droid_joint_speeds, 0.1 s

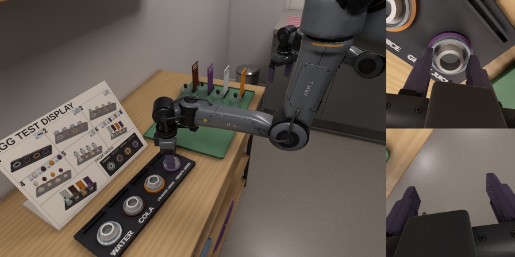R joints 17 -3 -11 80 -1 -97 12, 523 -148 92, 0 0 -100, 0 -100 0, 94. L joints -2 1 41 96 26 -95 -3, 293 533 52, 0 0 -100, 90 -43 0, 48. Torso joints 607. Base. Camera -299 709 680, 71 -32 -63, -44 -89 -4

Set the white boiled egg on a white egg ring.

[0.00, 0.00, 0.00, 0.00, 0.00, 0.00, 0.00, 0.00, -0.04, 0.05, -0.05, 0.14, 0.01, -0.15, 0.05, 0.49, 0.000, 0.000, 0.000, 0.00]
